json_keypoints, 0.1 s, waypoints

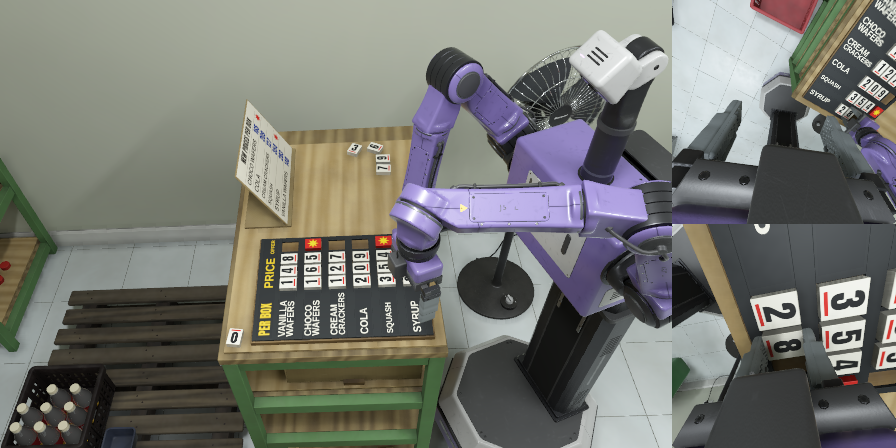R 345 -199 46, 0 0 -100, 94 -34 0, 43. L 500 100 404, 0 0 -100, 0 -100 0, 94. Base. Camera 801 624 1262, -20 -63 -75, -93 35 -5
{"right": {"points": [345.8, -198.9, 165.9, 315.8, -187.9, 46.0, 374.8, -209.5, 45.8]}, "left": {"points": [499.7, 100.3, 523.9, 499.8, 43.2, 403.9, 499.8, 157.2, 403.8]}, "base": [0.0, 0.0, 0.000]}

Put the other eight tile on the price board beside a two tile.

{"right": {"points": [346.1, -199.6, 167.0, 311.1, -186.0, 47.2, 380.0, -212.4, 46.8]}, "left": {"points": [500.1, 100.3, 523.6, 500.2, 43.3, 403.7, 500.2, 157.3, 403.6]}, "base": [-0.8, 0.0, 0.001]}
